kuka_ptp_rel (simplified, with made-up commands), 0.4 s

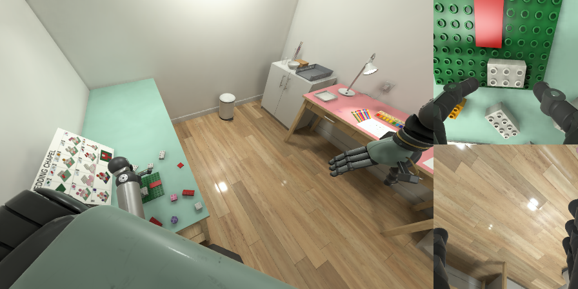R joints -39 134 40 112 -70 27 55, 491 -317 399, 0 0 -100, 0 100 0, 126, tips 0 -75 145, 23 74 147, 0 74 147, -23 74 147. L joints -5 -2 47 107 12 -102 -13, 297 520 55, 0 0 -100, -70 -72 -1, 59, tips 0 40 145, 23 -93 136, 0 -37 146, -23 -95 135. Torso joints 856. Base. Head 20 49. Camera 127 26 799, 62 22 -75, 34 -94 0

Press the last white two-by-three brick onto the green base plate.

L: PTP_REL {A1 0.80, A2 -1.71, A3 11.64, A4 3.30, A5 -5.92, A6 -2.77, A7 -19.46}
L: GRIP(59.1)
L: SET_index({index_x 0.0, index_y -3.5, index_z -2.7})
L: SET_ring({ring_x 0.0, ring_y -2.3, ring_z -1.8})
